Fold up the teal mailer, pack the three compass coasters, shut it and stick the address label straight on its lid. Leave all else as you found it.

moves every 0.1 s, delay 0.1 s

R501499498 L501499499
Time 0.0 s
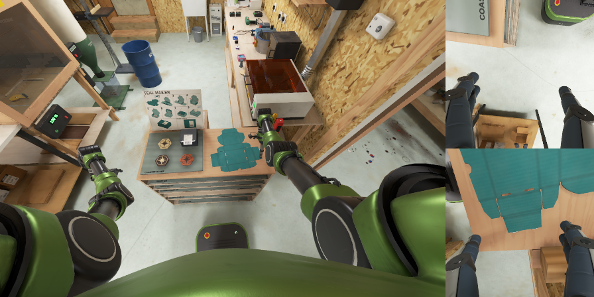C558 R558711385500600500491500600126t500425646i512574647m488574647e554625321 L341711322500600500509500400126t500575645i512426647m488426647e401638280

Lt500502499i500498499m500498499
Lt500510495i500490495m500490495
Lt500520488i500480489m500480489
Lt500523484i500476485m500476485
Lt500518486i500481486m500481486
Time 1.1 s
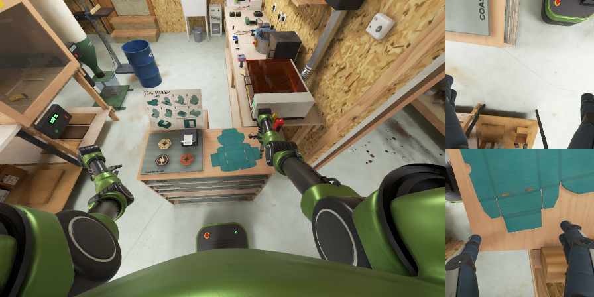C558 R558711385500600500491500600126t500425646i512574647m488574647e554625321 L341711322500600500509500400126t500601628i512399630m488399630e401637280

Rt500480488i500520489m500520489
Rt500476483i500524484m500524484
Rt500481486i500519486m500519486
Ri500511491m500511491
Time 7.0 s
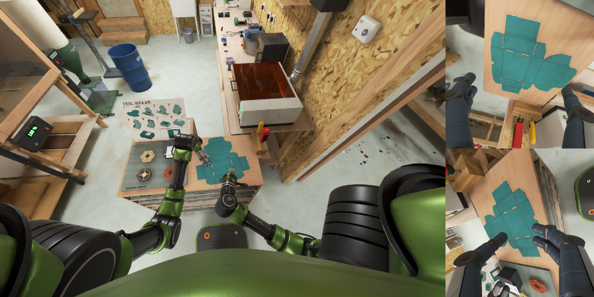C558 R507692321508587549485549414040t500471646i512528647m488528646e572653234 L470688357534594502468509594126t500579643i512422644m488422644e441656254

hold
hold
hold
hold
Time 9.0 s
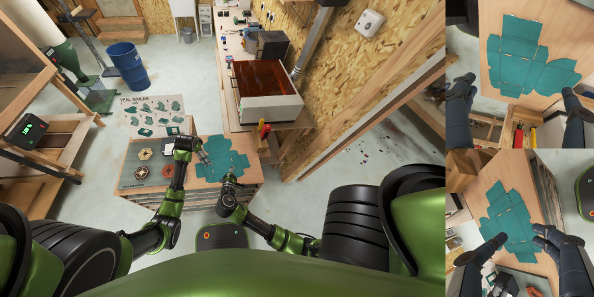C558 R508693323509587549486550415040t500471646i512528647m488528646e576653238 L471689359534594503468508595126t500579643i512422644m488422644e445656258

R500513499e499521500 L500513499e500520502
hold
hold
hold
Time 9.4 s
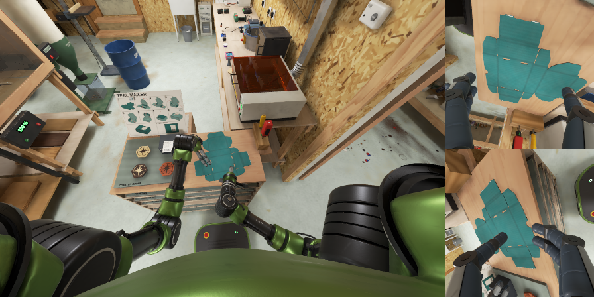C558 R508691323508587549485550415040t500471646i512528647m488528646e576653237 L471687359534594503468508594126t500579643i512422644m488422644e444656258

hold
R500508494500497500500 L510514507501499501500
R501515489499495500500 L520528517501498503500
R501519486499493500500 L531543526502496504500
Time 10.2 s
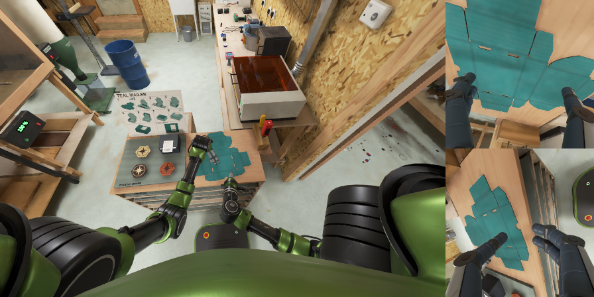C558 R508699318504587549494549413040t500471646i512528647m488528646e581652236 L483705371528596506463505593126t500579643i512422644m488422644e449654266

R500519485499493501500 L511532508
R500520485498493501500 L503524502501499501500
R500520485498493500500 L500516499
R501515489499494500500 L499511499
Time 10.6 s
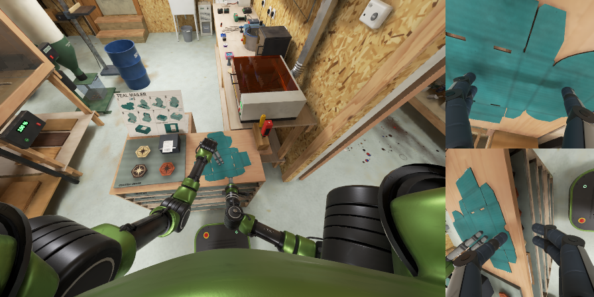C558 R508706313499588548501548412040t500471646i512528647m488528646e585650235 L487716374526596508461503592126t500579643i512422644m488422644e452652272

L499508499
hold
L499505497
L500505493500501500500
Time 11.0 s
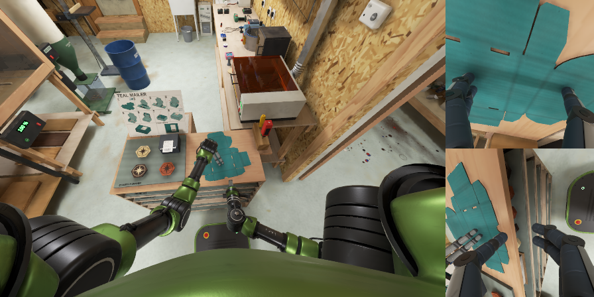C558 R509709312497588547505547412040t500471646i512528647m488528646e587649236 L487718375526596509461502592126t500579643i512421644m488422644e452651273

R499500499 L501505487500503500500i500502501
L501505482
L501505479500504500500
L501505478500504500500
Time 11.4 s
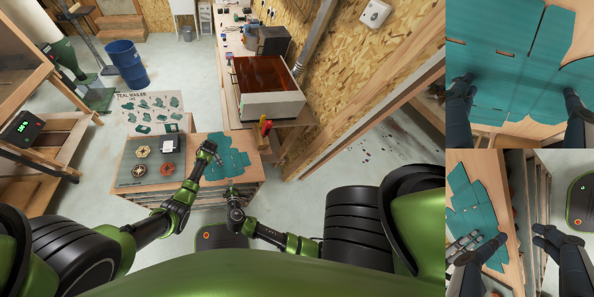C558 R509709311497588547505547412040t500471646i512528647m488528646e587649235 L488718372527596508463502593126t500581642i512421644m488422644e452652270

R500499499 L501505477500504500500t500497502
L502505478500504500500t500496502i500503502
L502505478t500495502
L502505478500503501500
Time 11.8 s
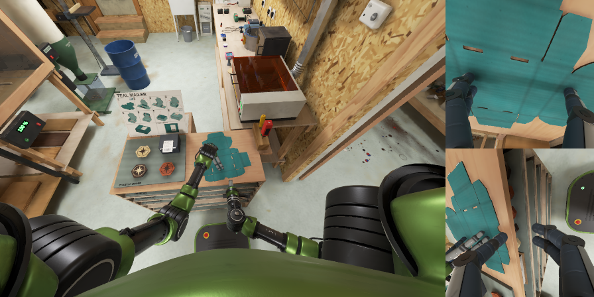C558 R509709311497588547505547412040t500471646i512528647m488528646e588649235 L488718366527596507467503594126t500582642i512421644m488422644e450654265

L501505478500504501500t500494502i500504501
L501505478t500494503
L501505478500504500500i500505502
L501505478500504500500t500498501m500502501
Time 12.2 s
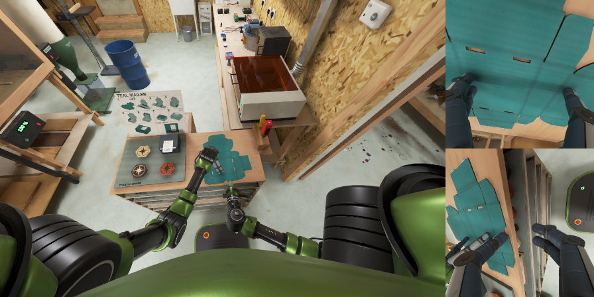C558 R509709311497588547505547412040t500471646i512528647m488528646e587649235 L489718360527596506470502595126t500580642i512421644m488422644e449655260

L501505479500504500500t500494502i500506503m500505502
L501505484t500492504i500508504m500507503
L500505489t500492503i500507503m500505502
Lt500494503m500502501
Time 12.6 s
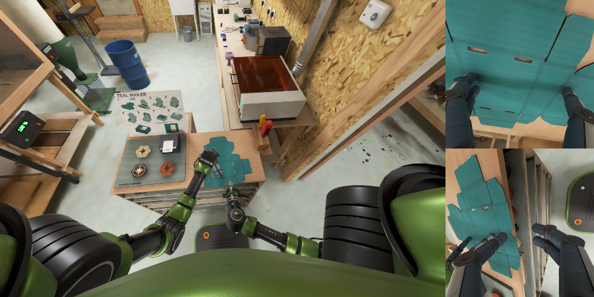C558 R509709312497588547505547412040t500471646i512528647m488528646e588649235 L490717355527596505474503596126t500578643i512423645m488427647e447656256

Lt500496502i500503501m500499500
Lt500498501i500501500m500497499
Lt500498501i500499500
Lt500499501m500497499
Li500499500m500498499
R499499500 Lm500498499
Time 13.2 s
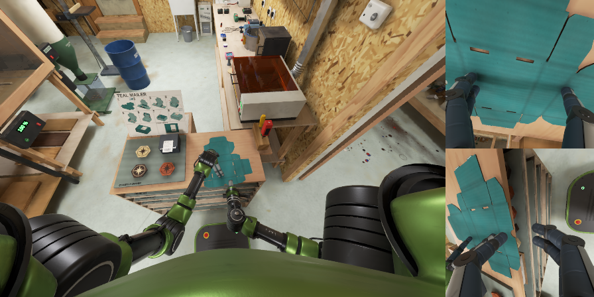C558 R509709312497588547505547412040t500471646i512528647m488528646e587649235 L490717355528596505474503596126t500578644i512423645m488425646e447656255

L499506496t500499500
Li500499500
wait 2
Lm500499499
R499500499
L499502498t500500501
L499496501500499500500
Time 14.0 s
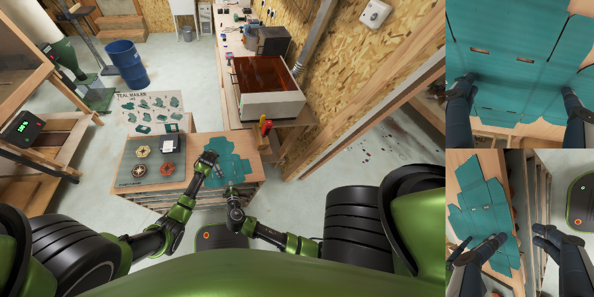C558 R508709312497588547505547412040t500471646i512528647m488528646e587649235 L490717355527596505474503597126t500579643i512422645m488423645e447656255

L498491511500497500500t500499500
L497488526500495500500
L496491539501494500500t500500499i500500499
L496499543501493500500
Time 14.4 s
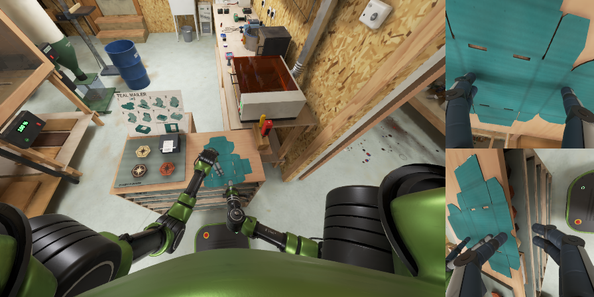C558 R508709312497588547505547412040t500471646i512528647m488528646e587649236 L490715358527596505471503596126t500578644i512422645m488423644e448656258

L496506537500494500500t500501500
L497510524500495500500i500499500
L498510511
L499508503
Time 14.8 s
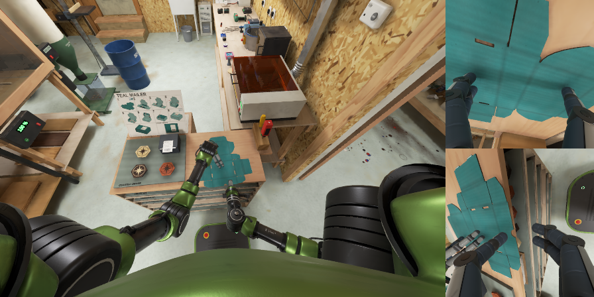C558 R508709311497588547505547412040t500471646i512528647m488528646e587649235 L488716370527596507465503594126t500579643i512422644m488423644e451653269

L500506496
L500506488500502500500
L501506482500503500500
L501506477500504500500
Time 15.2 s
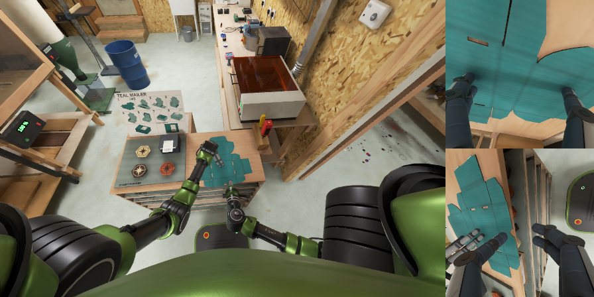C558 R508709312497588547505547412040t500471646i512528647m488528646e587649236 L488718372527596508464502593126t500580643i512421644m488423644e452652270

L501505474500504501500i500502501
L501505473500504501500t500497501i500503501
L501505473500504501500t500496501
L501505474500504500500t500496502i500503501
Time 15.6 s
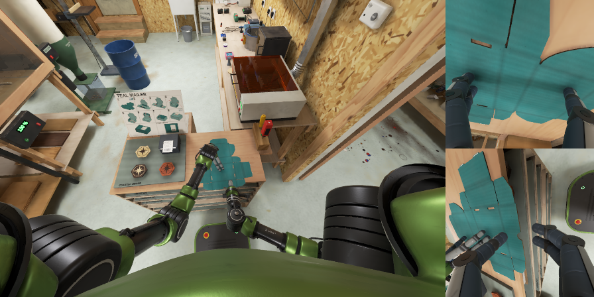C558 R508709311497588547505547412040t500471646i512528647m488528646e587649235 L489718365527596507468502595126t500582642i512420644m488423644e450654264

L501505474500504500500t500495502
L501505474500504500500t500495503i500504502
L501505477t500494503i500504502
Li500505502
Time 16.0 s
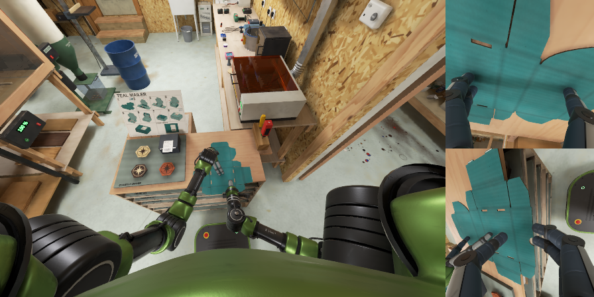C558 R508709312497588547505547412040t500471646i512528647m488528646e587649235 L490718358527596505472502596126t500581642i512420643m488423644e448656258

Lt500494503
L499505494500501500500t500493503
Li500504502
hold
R499501498
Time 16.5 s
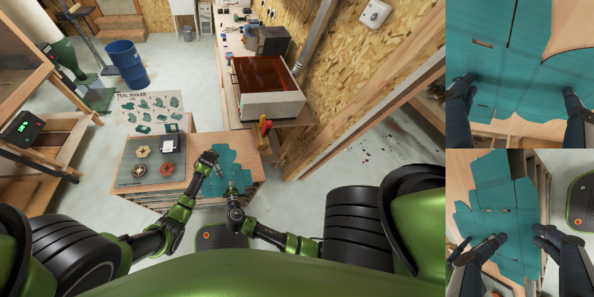C558 R508709312497588547505547412040t500471646i512528647m488528646e587649235 L490718355528596505473503596126t500580643i512422644m488423644e447656255

R496507488503502500500 L499508495t500494503i500504503
R494515480507503500500 L499511495
R494524483 Lt500494503
R496529493 Li500505502
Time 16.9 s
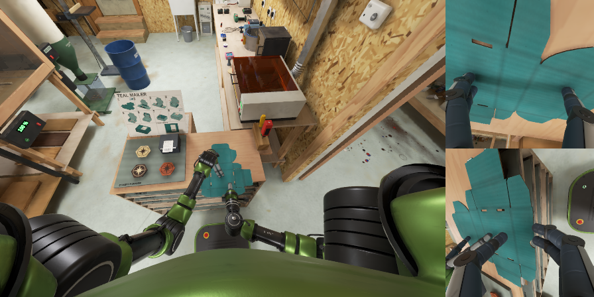C558 R507712308498586551503551414040t500471646i512528647m488528646e588649239 L490718355528596505473502596126t500579643i512421645m488423644e447656256

R498525505
R499515512 Li500506502
R498505516500500500500
R499498516
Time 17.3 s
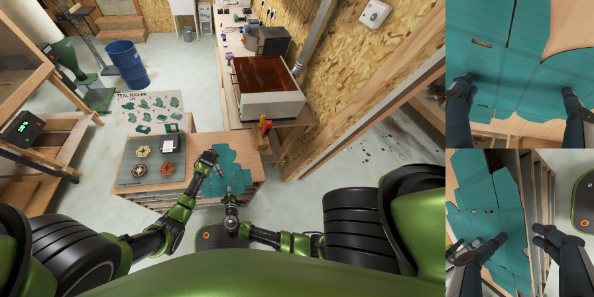C558 R507720310499585553503553415040t500471646i512528647m488528646e585651242 L490718355528596505473502596126t500579643i512421644m488423644e447656256

R499491511
R500486506
R500482503 Li500507503
R500481503i500499499m500499500
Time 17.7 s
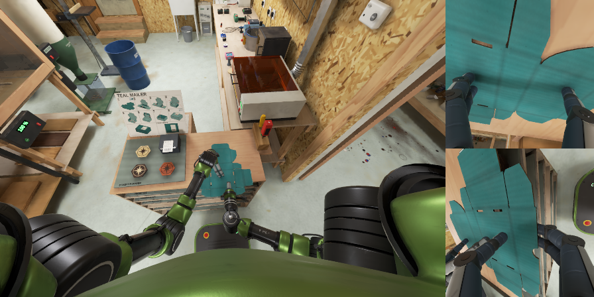C558 R506717313499585553503553415041t500471646i512529647m488529646e583651240 L490718355528596505473502596126t500579643i512421644m488423644e447656256

R499480507
R499480511m500497500
R499481515
R498484518i500495499m500494499
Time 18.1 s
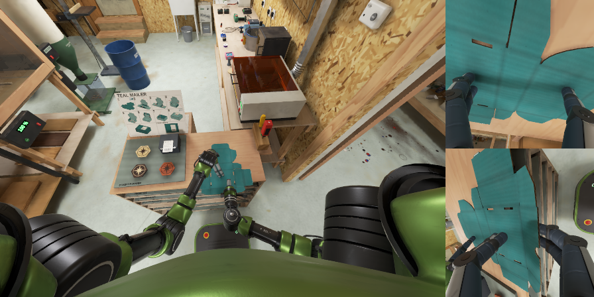C558 R506711315499585553503553415044t500471646i512532647m488532647e584651238 L490717355528596505473503596126t500579643i512421644m488423644e447656256

R498488521i500494499m500493499 Li500508503
R498491522i500493499m500492499
R498495522i500493499m500491499
R498497520i500493499 Lt500493503
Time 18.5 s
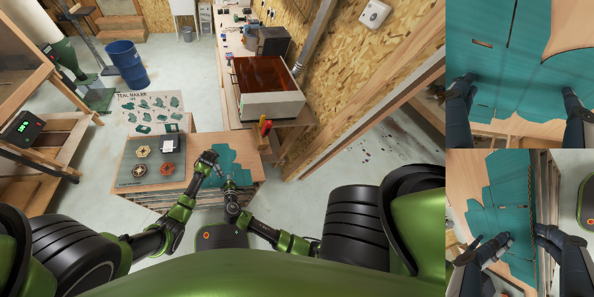C558 R506707322499585552503552415043t500471646i512530647m488531647e581651236 L490718356528596505473502596126t500580643i512422644m488423644e447656256

R499499515i500493499m500491498
R500500507500500500500
R500501497495500500500m500491498
R500504488489500500500t500505500i500498499m500496499 Li500508504
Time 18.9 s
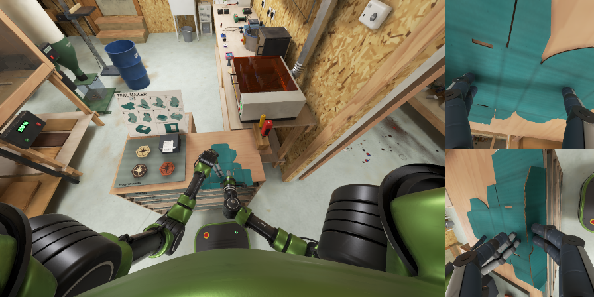C558 R506706326499585552503552415039t500471646i512527646m488528647e577652235 L490718355528596505473502596126t500579643i512421644m488423644e447656256

R500510477483500500500t500504499i500498499
R501516471480500500500t500505499i500498500m500498500
R501515475484500499500t500505499i500496500m500497500 Li500509504
Rt500505499i500496500m500496500
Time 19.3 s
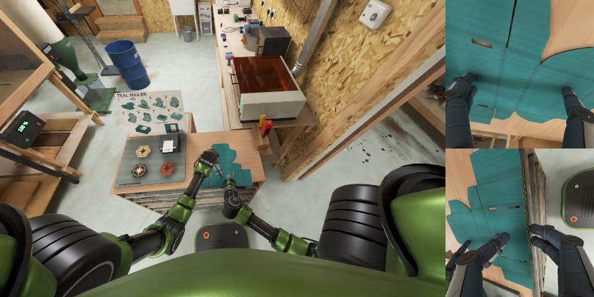C558 R506710318499593536503536407031t500476645i512524646m488525646e578652234 L490718355528596505473502596126t500579643i512421644m488423644e447656256

Rt500505499i500495500m500496500
Rt500501501i500499501m500499501
Rt500502501i500497501m500497501 Li500510504
Rt500502501i500497500m500496500
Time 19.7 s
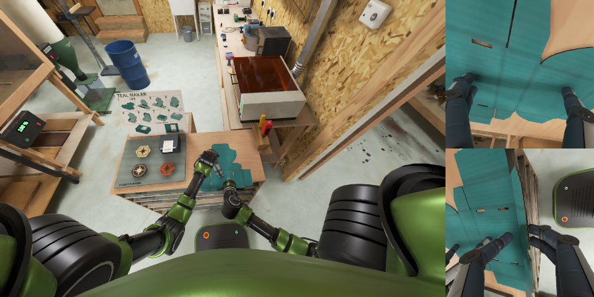C558 R506711316499595531503531405024t500480645i512520646m488521646e578652234 L490718355528596505473502596126t500579643i512421644m488423644e447656256

Rt500504500i500495500m500495500
Rt500504500i500495500m500495500
Rt500504500i500501500m500495500
Rt500504500i500502500m500495500
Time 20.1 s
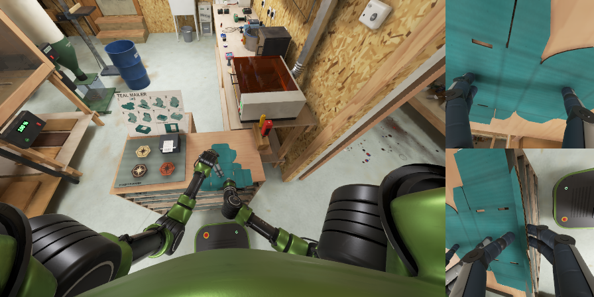C558 R506711316499595531503531405015t500484645i512516647m488517647e578652234 L490718355528596505473502596126t500579643i512421644m488423644e447656256

Rt500504500m500501500 Lt500493503i500510504
Rt500504500 Li500511504
Rt500504500m500501499
Rt500504500
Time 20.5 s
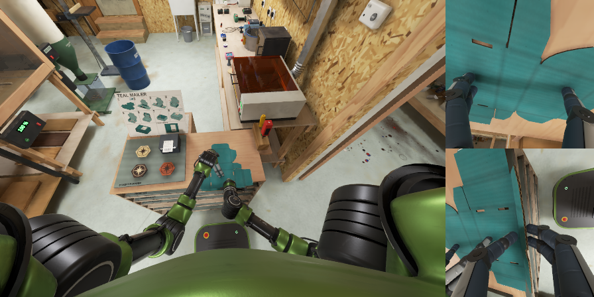C558 R506711316499595531503531405012t500489645i512518647m488517647e578652234 L490718355528596505473502596126t500579643i512421644m488423644e447656256

Rt500504500
Rt500504500 Li500511504
Rt500506497i500493498m500494498
Rt500514492i500486495m500486495 Lt500492503
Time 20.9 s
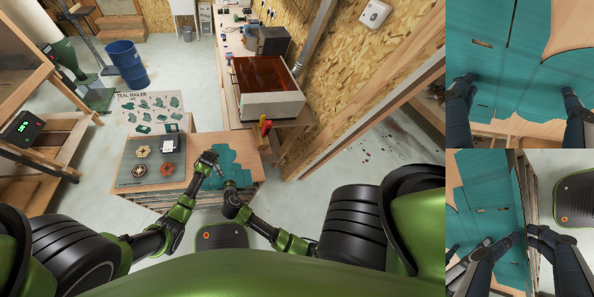C558 R506711316499595531503531405007t500494645i512518647m488517646e578652234 L490718355528596505473502596126t500579643i512421644m488423644e447656256

Rt500520487i500480492m500480492
R499500500
Ri500485494 Li500512504
Rt500516490
hold
L499511495i500512505
hold
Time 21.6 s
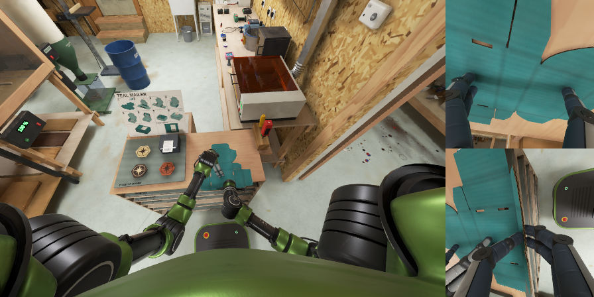C558 R506712316500595531503531405000t500498642i512512645m488513645e578652234 L490718355528596505473502596126t500579643i512421644m488423644e447656256

Li500513505
Lt500492504
Li500513506
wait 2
Li500513505
Li500514505
L500505495
L500495496500502500500
L501484497t500491504
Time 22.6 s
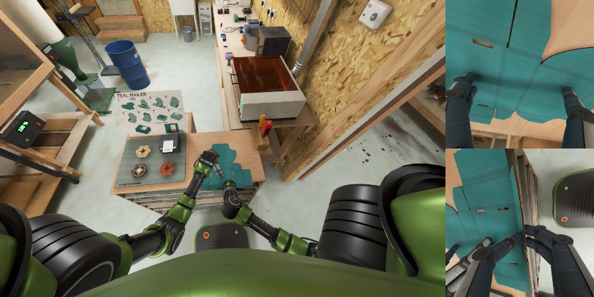C558 R506712315499595531503531405000t500498642i512512645m488513645e578652234 L490717355527596505474503596126t500579643i512423645m488423644e447656256

L501473500501503500500
L495466504498496497500t500493501i500505500m500506503
L483463507493485491500t500497499i500500498m500510502
L472463511488474486500t500492499i500506498m500510502
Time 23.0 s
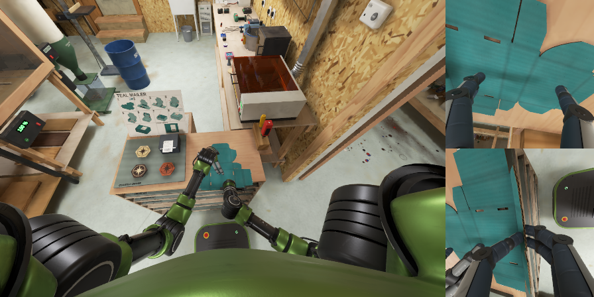C558 R506711315499595531503531405000t500498642i512512645m488513645e578652234 L490709355529596504473504596121t500569647i512436649m488425646e447656255

L466463513485468483500t500491498i500507498m500513500
L464464514484467482500t500490499i500509499m500512500
Rt500515491 L464466514483466481500t500490500i500510500m500511500
R500497502497500500500 L466472514482467482500t500488500i500511500m500512500
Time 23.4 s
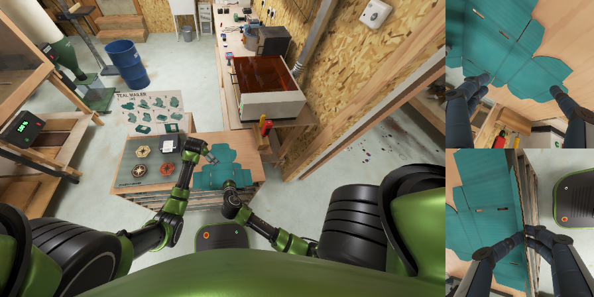C558 R506711315499595531503531405000t500498642i512512645m488513645e578652234 L479697359546589502445527579098t500558645i512444647m488441647e446655260

R500492508491500500500 L469482514480468482500t500488500i500511500m500512500
R500483518486500500500 L474493514479472483500t500489500i500511500m500512500
R499473529483500500500 L479503514479475484500t500490500i500505500m500512500
R499464538484499500500 L481510515478477484500t500495500i500505500m500505500
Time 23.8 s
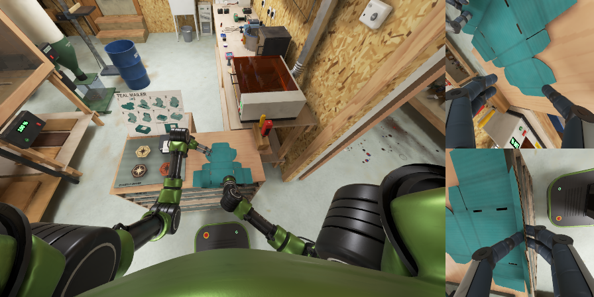C558 R506708319500598521503521402000t500498642i512512645m488513645e574653234 L470691365563578503430555546071t500544646i512457647m488455647e443653269

R499458545485498499500 L482514516476476483500t500496500i500504500m500505500
R500455544487498499500 L482517516475476482500t500495500i500505500m500503500
R501454539488498499500 L482519516476476482500t500499500i500502500
R501462527490499500500 L487528514479478484500t500495499i500504499m500504499
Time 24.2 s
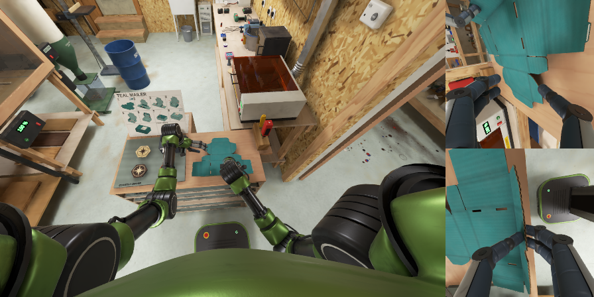C558 R506695332500600504504504400000t500498642i512512645m488512645e559657242 L464696370577564503436576509060t500538646i512462647m488461647e440649279

R501476514 L494540510483483488500t500501500i500500499m500501500
R501489504 L506540506489489492500
L518527503494494496500i500499500
L531512502
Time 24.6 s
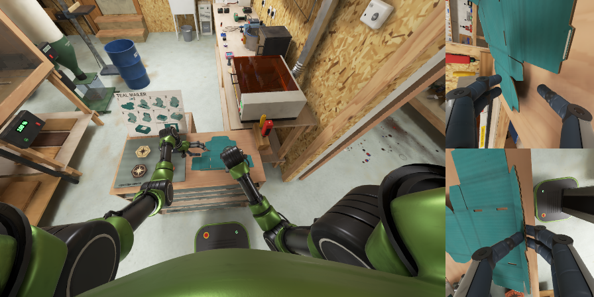C558 R506687337500600496505496400000t500498642i512512645m488512645e552657251 L463708373585553506449584483059t500538646i512462646m488462647e436644288

L542504503
L548501504
L548499504
R500509499502500500500 L538499502
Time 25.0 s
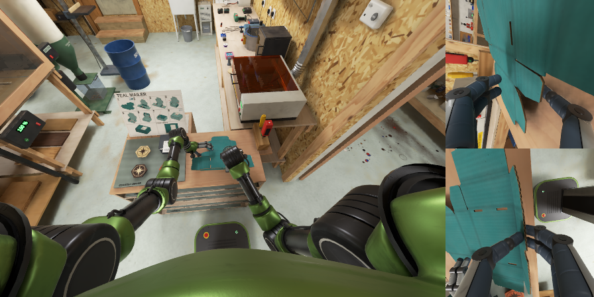C558 R506687337500600497505497400000t500498642i512512645m488512645e551657252 L476710375585553507449584481059t500539646i512462646m488462647e440643291

R500525497506500500500
R500541494510500500500 L509499499
R500549492514500501500t500514492i500484493m500483492
R500548491517500501500
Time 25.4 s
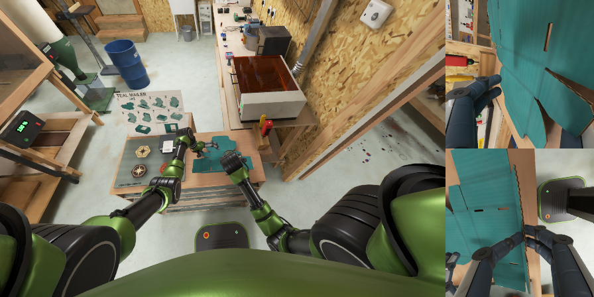C558 R506696336500600503505503400000t500498642i512512645m488513645e554657248 L484710375585553507449584481060t500539646i512462646m488462647e443643291

R501543491518500501500
R501533492518500501500
R500522493516500501500
R500512494512499501500t500508496i500492497m500491497
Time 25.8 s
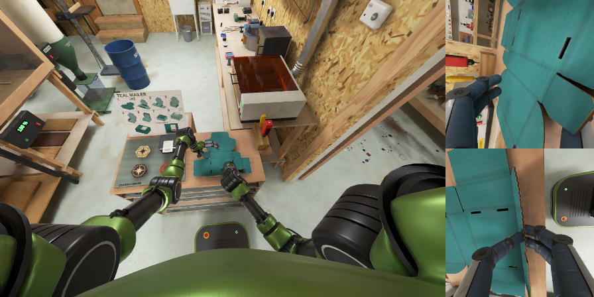C558 R506710335499597523504523403000t500498642i512512645m488512645e561656239 L484709376585553507449584481060t500539646i512462646m488462647e443643292

Rt500501500i500499500m500500501
R500502498t500499500i500501500m500502500
R500501499t500497500i500502500m500502500
Rt500496499i500503499m500503499 Lt500500499
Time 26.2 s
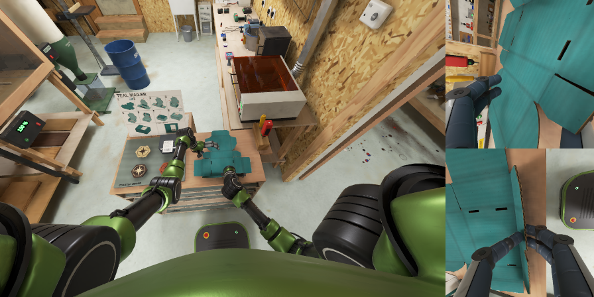C558 R506712334498595530505531405001t500497643i512514646m488514646e565655236 L484710376585553507449584481060t500539646i512462646m488462647e443643291

Rt500486501i500508500m500508500
R500500501497500502500t500477503i500517501m500517501
R500500503490501505500t500473503i500521501m500521501
R499500506484501508500t500480502i500515501m500515501 Lt500500501
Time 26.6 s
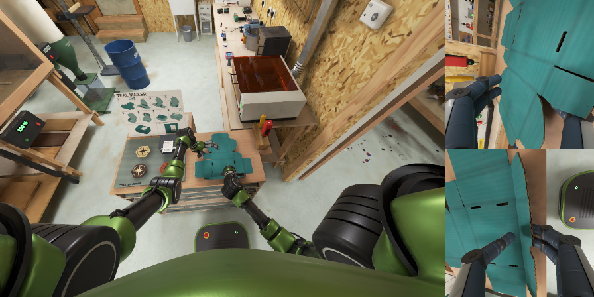C558 R506712334498596529505529404029t500479644i512525646m488526646e565655236 L484710376585553507449584481060t500539645i512462646m488462647e443643291

R498499508480500510500i500507500m500507500
R497499509479500511500t500495500
R497499509478500511500
R497500508478500511500
